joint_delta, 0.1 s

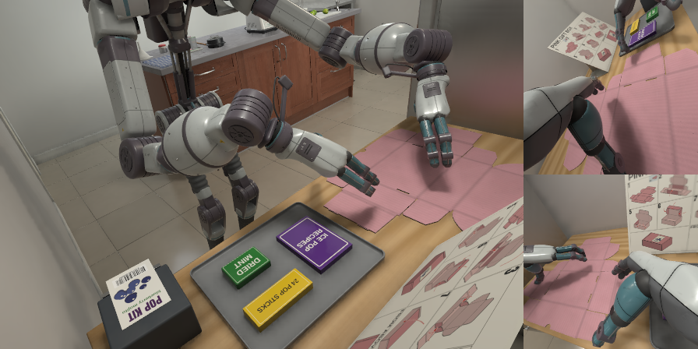R joints 39 16 -13 95 47 -76 38, 745 -65 970, -13 69 -71, 98 0 -17, 119, tips 21 -19 150, 29 132 152, 6 133 153. L joints 57 32 -39 80 61 -62 -35, 831 175 935, 19 5 -98, -56 83 -7, 119, tips 22 44 130, 30 -160 131, 6 -160 132. Torso joints 545. Base. Camera 1120 -558 1363, -68 49 -54, 65 75 -14

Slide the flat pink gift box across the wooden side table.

R493497513480523517486500t500504501i500497501m500498501 L529466496410534518407500t500499501i500500500m500500500 B500500500
